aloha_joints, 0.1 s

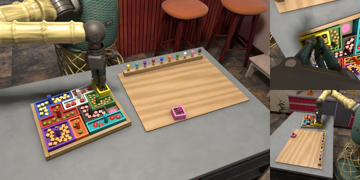R joints 136 73 50 134 -78 -85 19, 507 -333 98, -1 0 -100, 61 -79 -1, 10. Torso joints 558. Base. Camera 1127 -778 748, -49 53 -69, 73 69 2
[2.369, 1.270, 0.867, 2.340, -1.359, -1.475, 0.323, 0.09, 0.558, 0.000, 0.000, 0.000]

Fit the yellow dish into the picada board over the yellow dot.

[2.365, 1.272, 0.861, 2.342, -1.367, -1.470, 0.323, 0.06, 0.558, 0.000, 0.000, 0.000]
